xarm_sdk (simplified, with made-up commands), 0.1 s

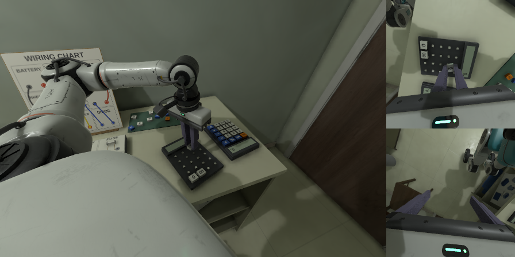R 300 -410 325, 0 0 -100, 0 100 0, 128. L 353 332 67, 8 2 -100, -17 99 1, 20. Base. Head 49 40. Camera 126 64 434, 51 57 -64, 75 -66 0
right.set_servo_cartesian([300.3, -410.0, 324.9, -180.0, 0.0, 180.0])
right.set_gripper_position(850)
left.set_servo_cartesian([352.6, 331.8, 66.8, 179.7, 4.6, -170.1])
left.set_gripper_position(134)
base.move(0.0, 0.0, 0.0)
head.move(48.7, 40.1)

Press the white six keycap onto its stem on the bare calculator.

right.set_servo_cartesian([300.3, -409.9, 324.9, -180.0, 0.0, 180.0])
left.set_servo_cartesian([353.7, 304.1, 57.2, 179.8, 4.8, -181.0])
left.set_gripper_position(1)
base.move(-0.1, 0.0, 0.0)
